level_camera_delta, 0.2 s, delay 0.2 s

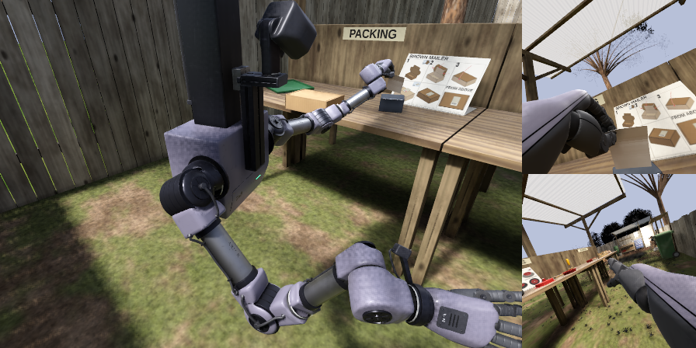R 388 464 344, 74 47 48, 63 -25 -73, 5, tips 56 104 74, 26 102 126, 5 147 108, -20 142 100, -44 121 87. L 643 272 1490, 63 61 49, -27 76 -60, 0, tips 15 -43 122, 21 -53 124, 5 -55 123, -12 -43 56, -28 -40 51. Base. Camera 1332, -1 48 88, 100 3 0

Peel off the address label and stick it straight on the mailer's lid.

R500500500500500500499t500500500i500500500m500499500r500501500l500501499 L530496429506512493500t502489495i499511495m500504498r500500500l500501501 B500500500
